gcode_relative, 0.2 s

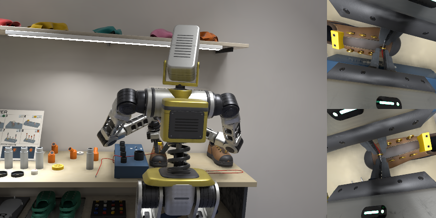R 424 -6 90, 21 49 -85, 98 -11 18, 4. L 428 32 95, 15 -18 -97, -98 10 -17, 13. Base. Camera -1253 268 554, 98 -15 -13, -15 -99 6

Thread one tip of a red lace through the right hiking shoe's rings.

T1 G91 G1 X-1.7 Y-11.7 Z2.8 A0.0 B0.0 C0.0 S0.2
T2 G91 G1 X0.0 Y0.3 Z7.0
